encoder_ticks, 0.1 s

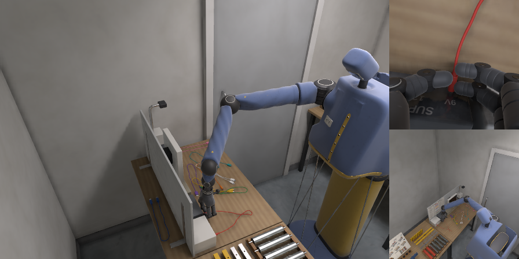R joints 87 15 -113 74 -64 1 47, 877 -26 37, 5 1 -100, -25 97 0, 2, tips 0 -14 159, 15 10 160, -15 11 160. Torso joints 809. Base. Camera 1190 1034 1389, -20 -80 -56, -97 26 -3
3035,2215,762,2892,1318,2054,2578,2,0,-14,159,15,10,160,-15,11,160,809,0,0,2048

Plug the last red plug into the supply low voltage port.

3034,2209,763,2876,1318,2061,2569,0,0,3,148,15,-3,152,-15,-4,152,809,0,0,2048
